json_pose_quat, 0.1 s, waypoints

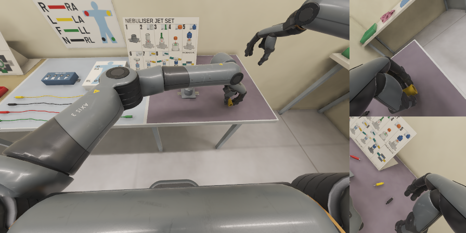R 600 -365 216, 0 0 -100, 97 25 0, 58, tips 17 10 123, 27 83 125, 6 84 125, -13 40 67. L 501 -298 42, 0 0 -100, -3 100 0, 19, tips 17 -28 123, 25 -63 125, 6 -64 124, -13 -41 60. Base. Camera 122 -3 483, 57 -2 -82, -4 -100 0
{"right": {"position": [0.600, -0.365, 0.216], "rotation": [0.002, 0.612, 0.791, -0.001], "gripper": 0.058, "thumb": [0.017, 0.010, 0.123], "index": [0.027, 0.083, 0.125], "middle": [0.006, 0.084, 0.125], "ring": [-0.013, 0.040, 0.067]}, "left": {"position": [0.501, -0.298, 0.042], "rotation": [0.002, -0.017, 1.000, 0.001], "gripper": 0.019, "thumb": [0.017, -0.028, 0.123], "index": [0.025, -0.063, 0.125], "middle": [0.006, -0.064, 0.124], "ring": [-0.013, -0.041, 0.060]}, "base": [0.000, 0.000, 0.000]}

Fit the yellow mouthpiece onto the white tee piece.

{"right": {"thumb": [0.016, 0.009, 0.123], "ring": [-0.013, 0.041, 0.066]}, "left": {"position": [0.508, -0.293, 0.055], "rotation": [0.000, -0.057, 0.998, 0.009], "gripper": 0.005, "thumb": [0.018, -0.035, 0.121], "index": [0.025, -0.060, 0.124], "middle": [0.006, -0.059, 0.123], "ring": [-0.013, -0.041, 0.059]}}
